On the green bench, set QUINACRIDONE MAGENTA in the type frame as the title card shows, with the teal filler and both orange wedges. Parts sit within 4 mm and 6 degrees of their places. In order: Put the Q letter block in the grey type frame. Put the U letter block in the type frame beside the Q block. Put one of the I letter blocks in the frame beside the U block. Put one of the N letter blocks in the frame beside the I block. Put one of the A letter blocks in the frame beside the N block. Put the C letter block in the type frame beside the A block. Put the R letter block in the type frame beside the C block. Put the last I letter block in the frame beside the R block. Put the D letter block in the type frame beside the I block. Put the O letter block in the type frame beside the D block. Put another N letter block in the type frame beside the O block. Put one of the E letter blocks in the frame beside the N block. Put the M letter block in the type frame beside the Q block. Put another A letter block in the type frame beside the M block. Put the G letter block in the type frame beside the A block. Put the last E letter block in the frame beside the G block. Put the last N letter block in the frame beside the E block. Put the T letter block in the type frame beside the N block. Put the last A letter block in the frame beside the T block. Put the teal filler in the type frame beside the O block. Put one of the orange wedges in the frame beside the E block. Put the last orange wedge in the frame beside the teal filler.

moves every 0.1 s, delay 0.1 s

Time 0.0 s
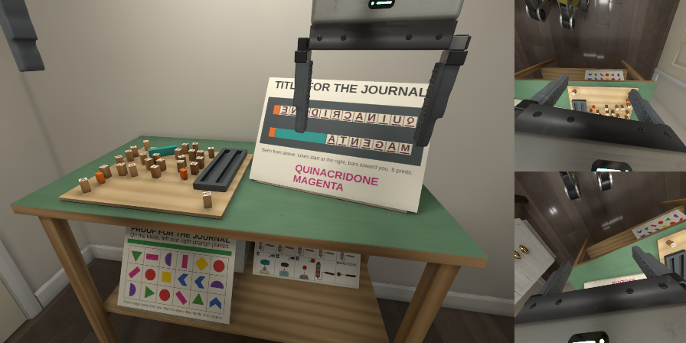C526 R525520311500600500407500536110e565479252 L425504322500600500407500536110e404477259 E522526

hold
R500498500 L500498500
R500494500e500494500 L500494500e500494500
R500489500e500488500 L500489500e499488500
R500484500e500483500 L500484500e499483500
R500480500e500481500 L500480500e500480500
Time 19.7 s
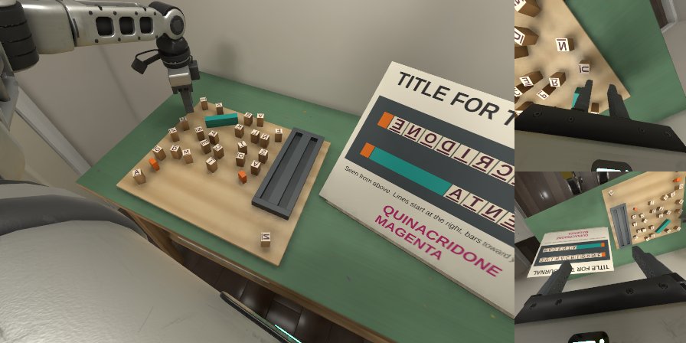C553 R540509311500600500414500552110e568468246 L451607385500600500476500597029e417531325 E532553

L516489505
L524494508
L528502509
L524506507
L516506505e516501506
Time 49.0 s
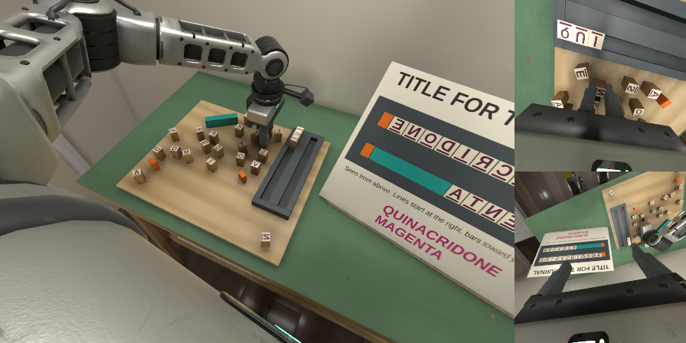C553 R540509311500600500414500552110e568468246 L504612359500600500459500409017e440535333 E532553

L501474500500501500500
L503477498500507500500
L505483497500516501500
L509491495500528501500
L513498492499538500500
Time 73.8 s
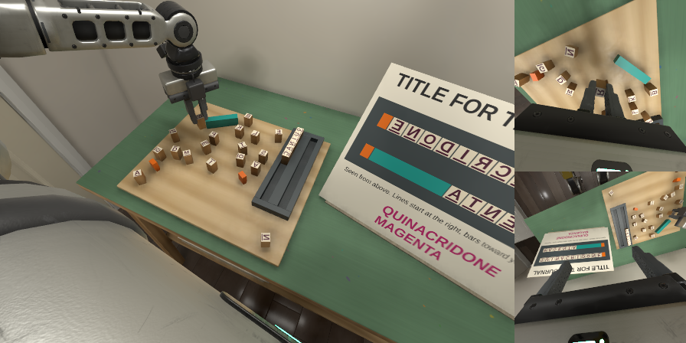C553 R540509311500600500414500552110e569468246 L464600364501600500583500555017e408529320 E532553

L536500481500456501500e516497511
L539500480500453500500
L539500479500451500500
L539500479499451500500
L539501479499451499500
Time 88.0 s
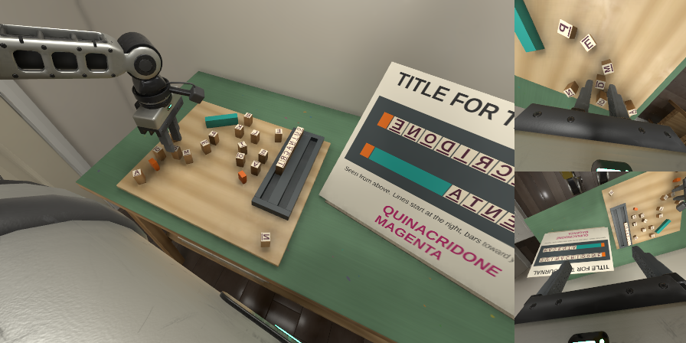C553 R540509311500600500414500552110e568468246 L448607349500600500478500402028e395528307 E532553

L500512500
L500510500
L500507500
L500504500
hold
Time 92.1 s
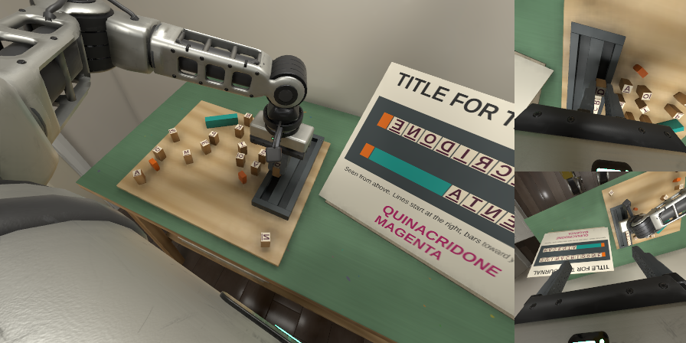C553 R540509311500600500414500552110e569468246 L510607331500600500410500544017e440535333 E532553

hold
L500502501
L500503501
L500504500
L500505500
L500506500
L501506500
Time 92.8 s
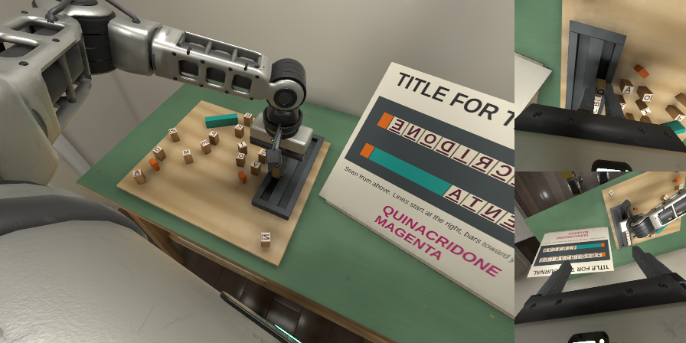C553 R540509311500600500414500552110e569468246 L510609332500600500410500543017e440536333 E532553

L501505501
L500505501
hold
hold
hold
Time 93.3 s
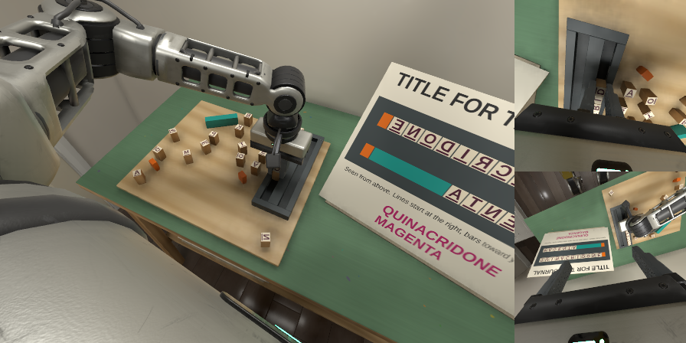C553 R540509311500600500414500552110e569468246 L510612332500600500410500544017e440538333 E532553

L500500501500500500511
hold
L500500500
hold
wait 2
L500492500
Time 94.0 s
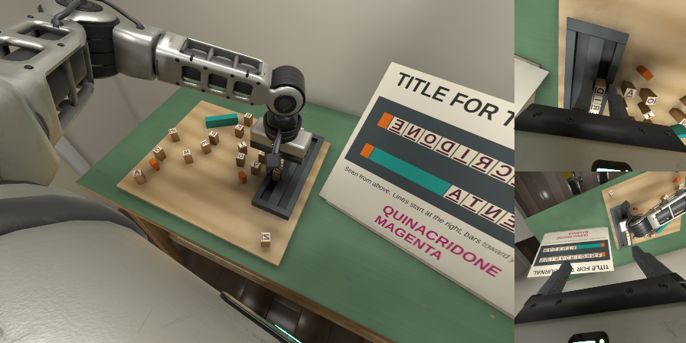C553 R540509311500600500414500552110e569468246 L510612332500600500410500543028e440538333 E532553

L499484501
L494481504500498500500
L485484508500496500500
L475490514500493500500
L466497519500491500500e470494492
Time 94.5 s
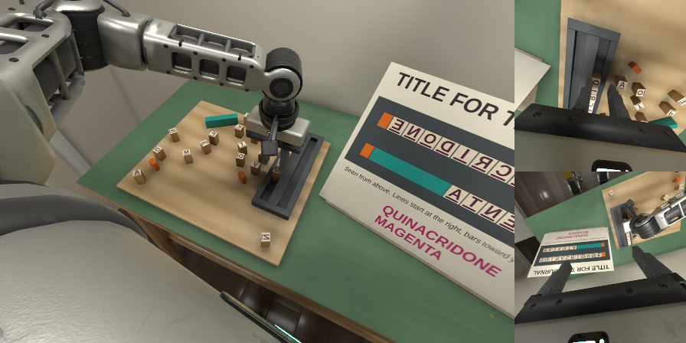C553 R540509311500600500414500552110e568468246 L507605334500600500409500541028e436534333 E532553

L464502520500491501500e470493491
L468505518500492500500
L478506513500494500500
L486506507
L494505504500498500500
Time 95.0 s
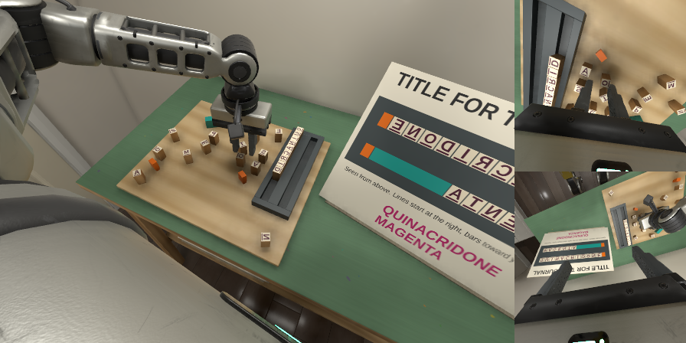C553 R540509311500600500414500552110e569468246 L490605343500600500404500527028e422532328 E532553

L498503502
L499501501
hold
hold
hold
L500505500
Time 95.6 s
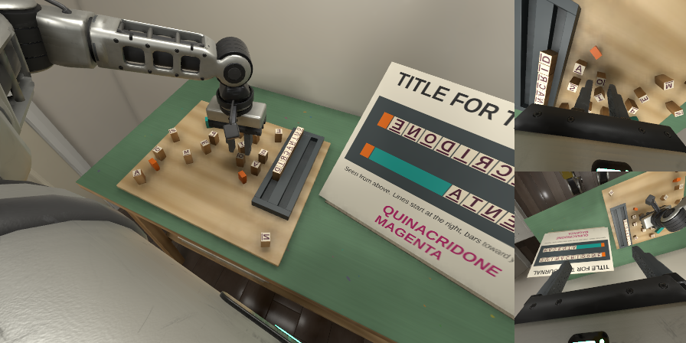C553 R540509311500600500414500552110e568468246 L488607344500600500403500525028e421532328 E532553

L500509499
L500512499
L500512500
L500510500
L501506500
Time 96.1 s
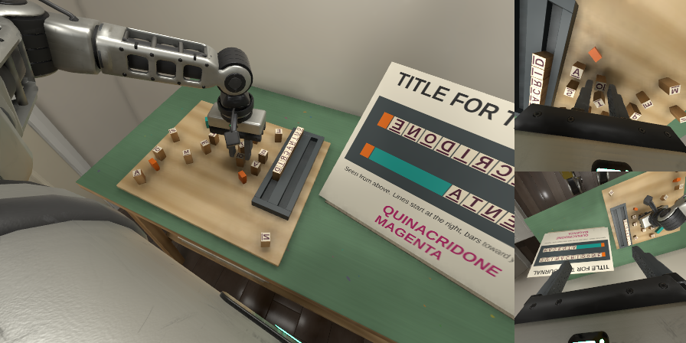C553 R540509311500600500414500552110e568468246 L488611344500600500403500525028e421534328 E532553

L501503500
hold
hold
L500500500500500500482
hold
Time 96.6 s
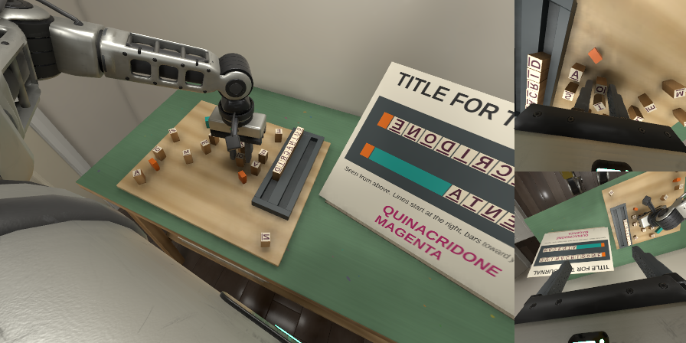C553 R540509311500600500414500552110e568468246 L489613344500600500403500525028e422535328 E532553

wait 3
L500500500500500500493
hold
hold
L500493500
L500485500
L500477501
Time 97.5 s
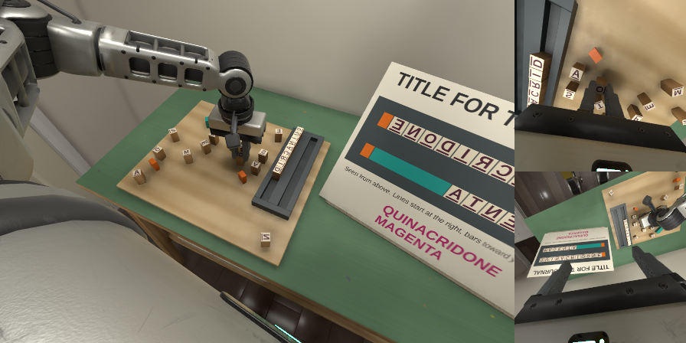C553 R540509311500600500414500552110e568468246 L489611344500600500403500525017e422535328 E532553

L500473500500501501500
L501477498500507501500
L503484497500515500500
L505492495500527500500
L507498494500537500500e506496503
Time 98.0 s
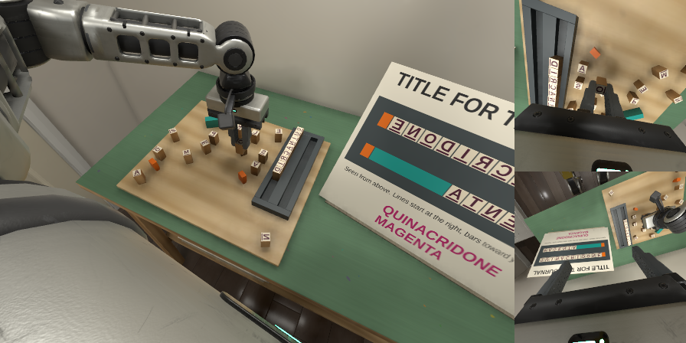C553 R540509311500600500414500552110e568468246 L489600343500600500409500541017e420531327 E532553

L509500492500543500500e508495504
L509500491500546500500
L509500491500547500500
L509500491500547500500
L510500491500548500500
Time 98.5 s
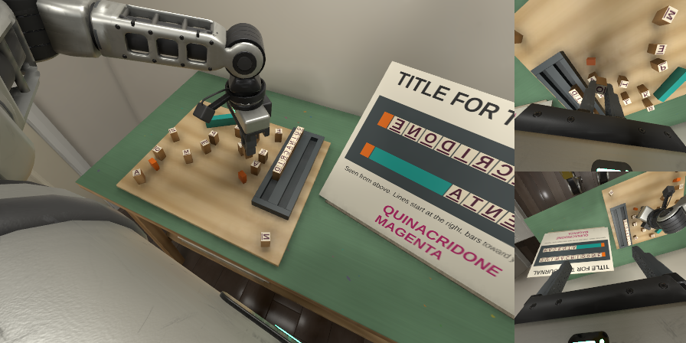C553 R540508311500600500414500552110e568468246 L494599339500600500470500595017e424530329 E532553

L510500491500548500500
L509500491500548500500e508497503
L509500491500548500500e511495504
L509501491500548500500
L509500491500548500500
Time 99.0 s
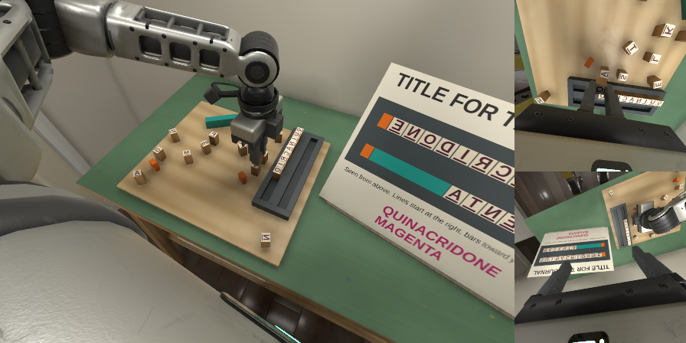C553 R540509311500600500414500552110e569467246 L499600334500600500558500582017e428529331 E532553

L510499492500548500500
L510500491500548500500
L509500491500547500500e511496503
L509500491500546500500
L508501492500542499500
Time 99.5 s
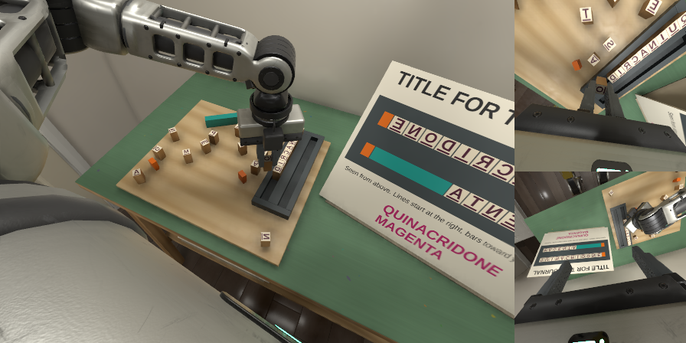C553 R540508311500600500414500552110e568468246 L505599329500600500600500505017e434528333 E532553

L507504494500535499500
L505506496500524500500
L502508498500514500500
L502512501500507500500
L502516503
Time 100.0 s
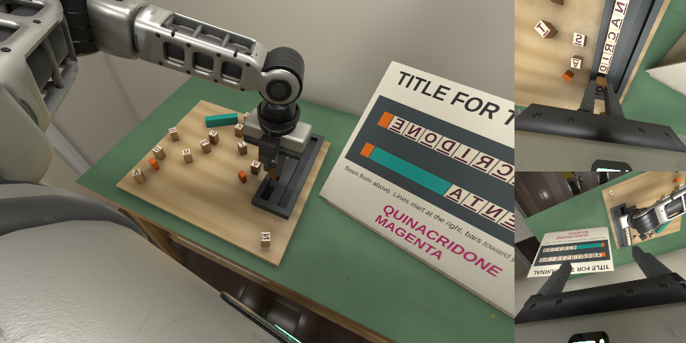C553 R540508311500600500414500552110e568468246 L507603326500600500590500457017e437529334 E532553

L501513502
L500506502
L500502501
hold
hold
hold
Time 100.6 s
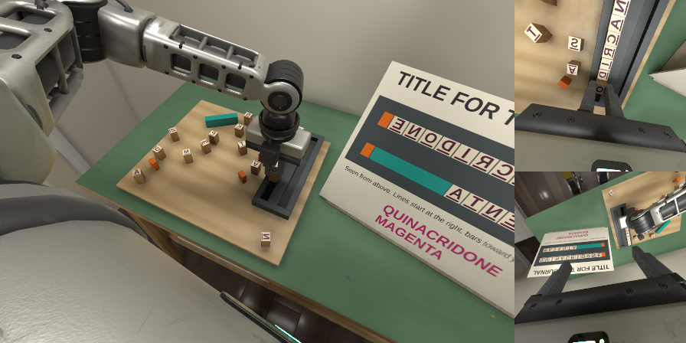C553 R540508311500600500414500552110e568468246 L508607327500600500590500456017e439532334 E532553

hold
L500502500
L500504500
L500504500
L500504500
L501505500
L501506501
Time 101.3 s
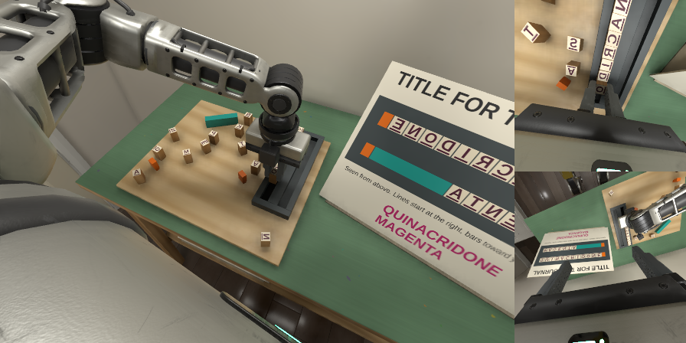C553 R540508311500600500414500552110e568468246 L508609327500600500590500457017e439533334 E532553

L500506501
L500505501
hold
L500501500
hold
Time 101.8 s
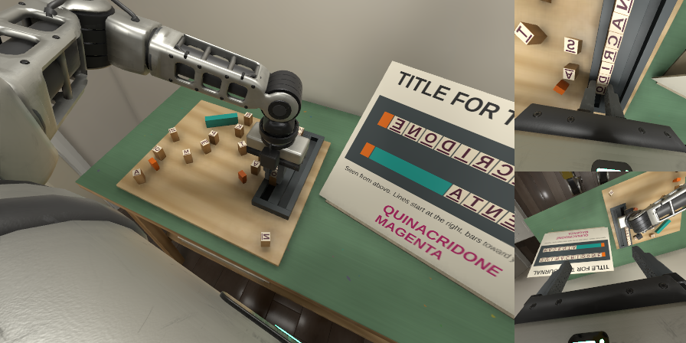C553 R540508311500600500414500552110e568468246 L508612328500600500590500457017e440534334 E532553

hold
L500500500500500500511
hold
hold
hold
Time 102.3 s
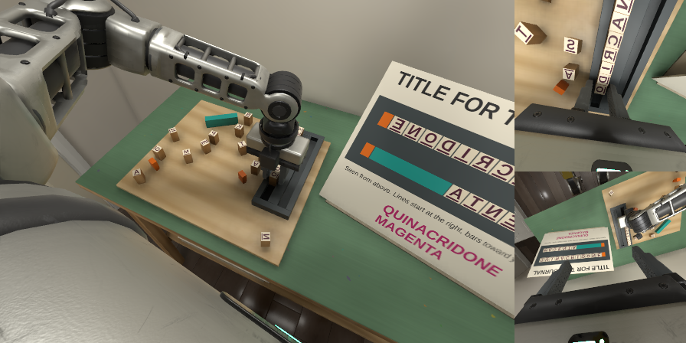C553 R540508311500600500414500552110e568468246 L508612328500600500590500457028e440534334 E532553

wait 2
L500491500
L500483499e498488501
L499481493500497500500
L498483484500494500500
L496490472500489500500
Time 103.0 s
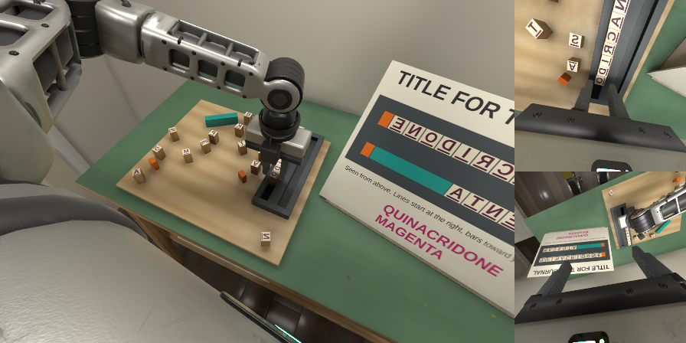C553 R540508311500600500414500552110e568468246 L508605325500600500591500459028e439530334 E532553

L493497462500485500500
L492500455500483500500
L493501453500482500500
L494502457500483500500
L494504464499486500500
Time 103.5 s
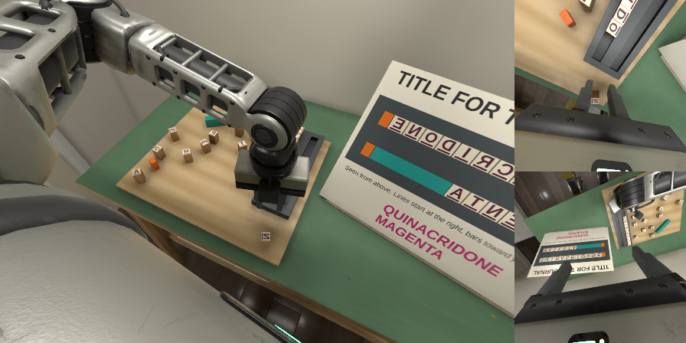C553 R540508311500600500414500552110e568468246 L504603303501600501599499487028e440532334 E532553

L495506475499490501500
L498507485499494501500
L499505493500497500500
L499503497
hold
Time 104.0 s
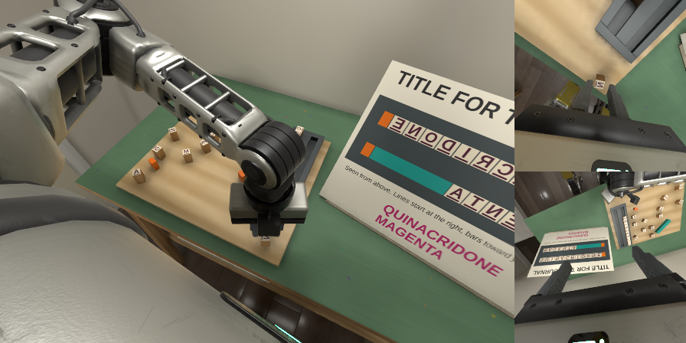C553 R540508311500600500414500552110e568468246 L503606293500600500600500501028e445537334 E532553

hold
hold
L500504500
L500509500500501500500
L500512500
L500513500
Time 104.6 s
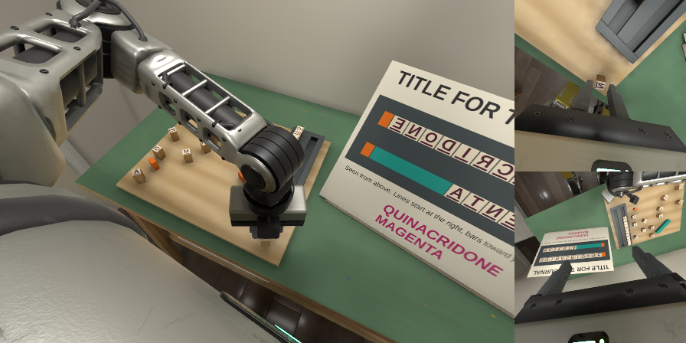C553 R540508311500600500414500552110e568468246 L503608293500600500600500501028e445538334 E532553

L500510500
L500506500
L500503500
hold
hold
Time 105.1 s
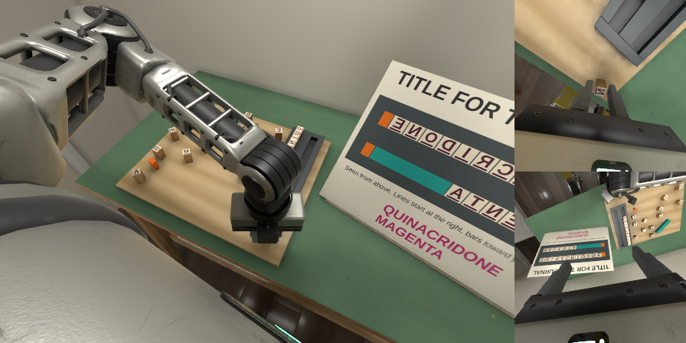C553 R540508311500600500414500552110e568468246 L503613293500600500600500500028e445540333 E532553

L500500500500500500482
hold
hold
hold
L501500500500500500493
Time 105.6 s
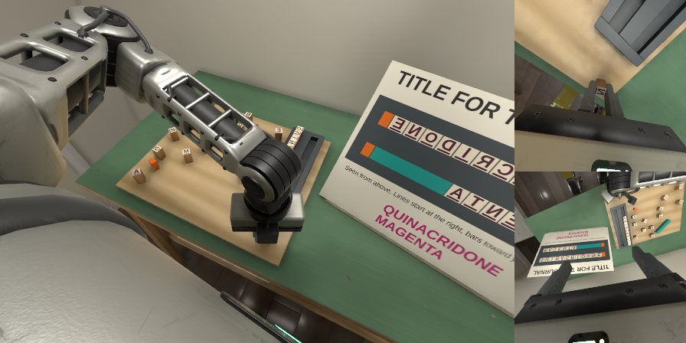C553 R540508311500600500414500552110e568468246 L503613293500600500600500500017e445540333 E532553

hold
L500500500
hold
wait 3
L500493500
L500485500
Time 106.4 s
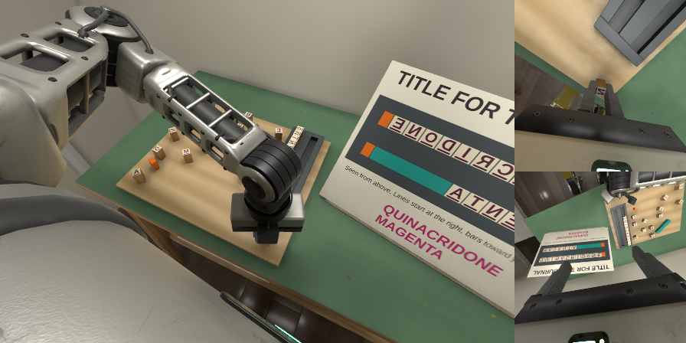C553 R540508311500600500414500552110e568468246 L503612293500600500600500500017e445540333 E532553

L500477500
L500473501500499500500e499482502
L500477503500492500500
L501484506500484500500
L501492510499473500500
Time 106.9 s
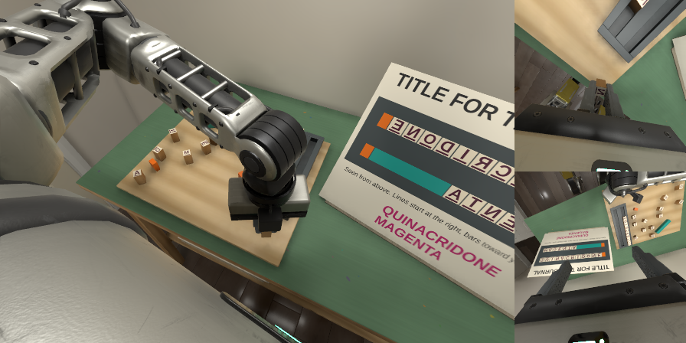C553 R540509311500600500414500552110e569468246 L503601294500600500600500509017e444534334 E532553

L502497515500463500500
L501500517500456501500
L501501518500452500500
L502501518500451500500e491500499
L502500518500451500500
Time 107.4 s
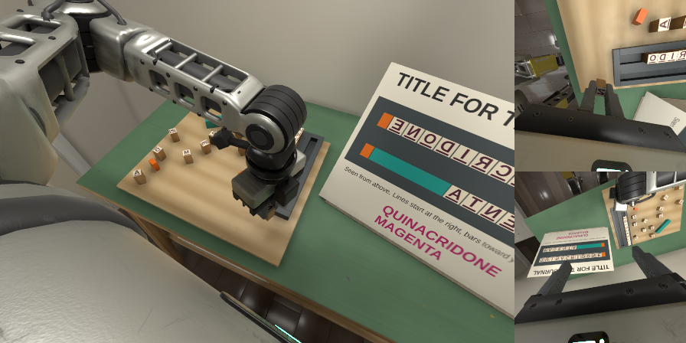C553 R540509311500600500414500552110e569468246 L503600303500600500565500576017e439535333 E532553

L502499519500451500500
L502500519500451500500
L502501518500451500500
L502500518500451500500
L502500519501451500500e498501499
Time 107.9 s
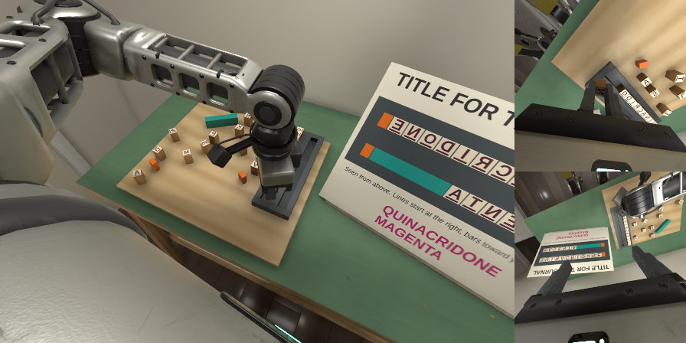C553 R540509311500600500414500552110e569468246 L505600313500600500477500597017e436537332 E532553

L501501518500452500500e497500499
L501502516500457500500e499502499
L501504513500464500500e500504499
L501505509501475500500e499502500
L501507506501485499500
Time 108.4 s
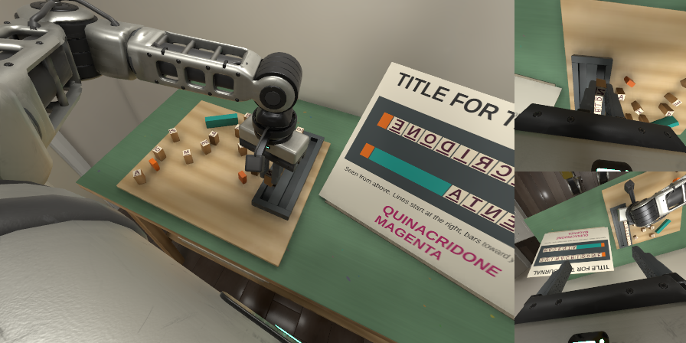C553 R540509311500600500414500552110e569468246 L505601321500600500414500552017e434538332 E532553

L502512504500493499500
L501516503
L501513502
L501506502
hold
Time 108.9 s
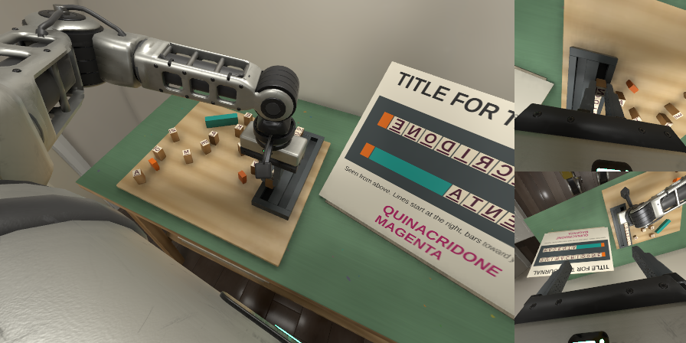C553 R540509311500600500414500552110e568468246 L506607323500600500410500543017e435540331 E532553

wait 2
L500501500
L500503500
L500504500
L500504500
L501504500
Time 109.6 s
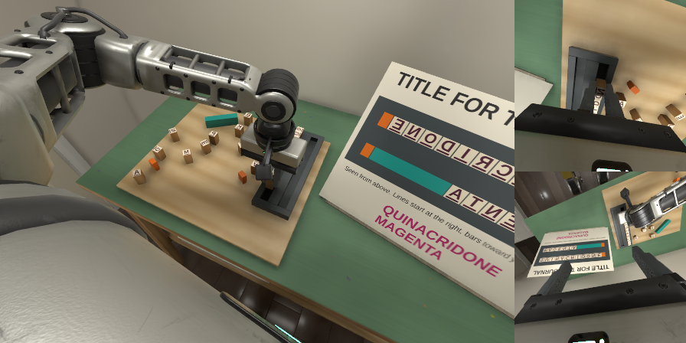C553 R540509311500600500414500552110e568468246 L506608323500600500410500544017e435541331 E532553

L501505501
L500506501
L500506501
L500505501
L500503500
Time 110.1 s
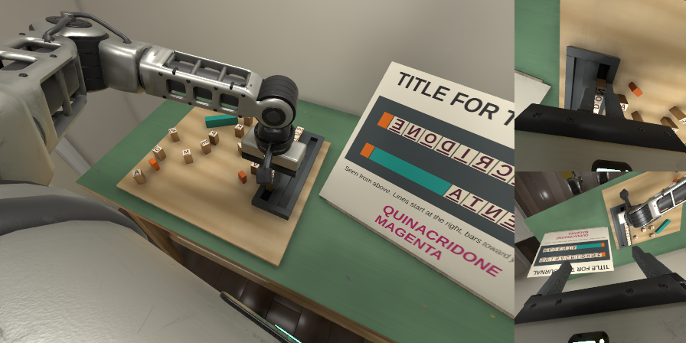C553 R540509311500600500414500552110e568468246 L506611324501600500410500544017e435542331 E532553

hold
hold
L500500500500500501511
hold
L500500500500500500500
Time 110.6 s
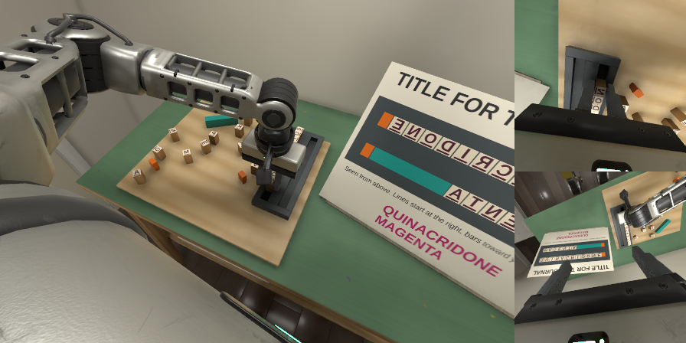C553 R540509311500600500414500552110e568468246 L506612324500600500410500544028e436543331 E532553

hold
L500500500
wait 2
L500491500
L500483501500501500500
L501481509500507500500
L503483519500515500500
